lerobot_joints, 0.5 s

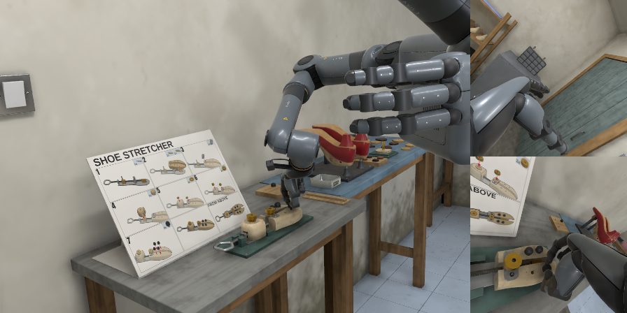R joints 65 71 -90 122 -122 101 -24, 367 -269 57, -1 -4 -100, 7 -100 4, 5, tips 17 30 107, 25 58 109, 6 45 64, -14 43 57. L joints 131 20 108 144 -45 -112 -36, 375 424 430, 88 -48 -5, -48 -88 1, 96, tips 17 13 122, 29 -106 123, 6 -107 125, -18 -107 121. Torso joints 693. Base. Camera 532 894 465, -1 -98 -22, -100 3 -6
{"right_j1.pos": 65.3, "right_j2.pos": 70.8, "right_j3.pos": -89.9, "right_j4.pos": 122.4, "right_j5.pos": -122.1, "right_j6.pos": 101.4, "right_j7.pos": -23.6, "right_grip.pos": 5, "right_thumb_x.pos": 17.4, "right_thumb_y.pos": 30.1, "right_thumb_z.pos": 107.1, "right_index_x.pos": 24.9, "right_index_y.pos": 58.1, "right_index_z.pos": 109.1, "right_middle_x.pos": 5.6, "right_middle_y.pos": 44.9, "right_middle_z.pos": 64.2, "right_ring_x.pos": -13.5, "right_ring_y.pos": 42.9, "right_ring_z.pos": 57.1, "left_j1.pos": 131.4, "left_j2.pos": 20.1, "left_j3.pos": 108.0, "left_j4.pos": 143.8, "left_j5.pos": -45.2, "left_j6.pos": -111.8, "left_j7.pos": -35.6, "left_grip.pos": 100, "left_thumb_x.pos": 16.9, "left_thumb_y.pos": 12.6, "left_thumb_z.pos": 122.0, "left_index_x.pos": 29.1, "left_index_y.pos": -106.0, "left_index_z.pos": 123.5, "left_middle_x.pos": 5.6, "left_middle_y.pos": -106.9, "left_middle_z.pos": 124.6, "left_ring_x.pos": -18.0, "left_ring_y.pos": -107.0, "left_ring_z.pos": 121.0, "t1.pos": 692.9, "forward.pos": 0.0, "left.pos": 0.0, "turn_left.pos": 0.0}

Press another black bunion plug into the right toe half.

{"right_j1.pos": 64.9, "right_j2.pos": 70.4, "right_j3.pos": -90.2, "right_j4.pos": 121.9, "right_j5.pos": -122.6, "right_j6.pos": 101.0, "right_j7.pos": -23.6, "right_grip.pos": 0, "right_thumb_x.pos": 18.1, "right_thumb_y.pos": 38.5, "right_thumb_z.pos": 104.3, "right_index_x.pos": 23.9, "right_index_y.pos": 49.4, "right_index_z.pos": 104.6, "right_middle_x.pos": 5.6, "right_middle_y.pos": 44.6, "right_middle_z.pos": 63.9, "right_ring_x.pos": -13.4, "right_ring_y.pos": 42.4, "right_ring_z.pos": 56.6, "left_j1.pos": 131.5, "left_j2.pos": 19.9, "left_j3.pos": 108.0, "left_j4.pos": 143.8, "left_j5.pos": -45.2, "left_j6.pos": -111.6, "left_j7.pos": -35.6, "left_grip.pos": 100, "left_thumb_x.pos": 16.8, "left_thumb_y.pos": 12.6, "left_thumb_z.pos": 122.0, "left_index_x.pos": 29.1, "left_index_y.pos": -105.9, "left_index_z.pos": 123.5, "left_middle_x.pos": 5.6, "left_middle_y.pos": -106.9, "left_middle_z.pos": 124.6, "left_ring_x.pos": -18.0, "left_ring_y.pos": -107.0, "left_ring_z.pos": 121.0, "t1.pos": 692.7, "forward.pos": 0.1, "left.pos": 0.0, "turn_left.pos": 0.0}
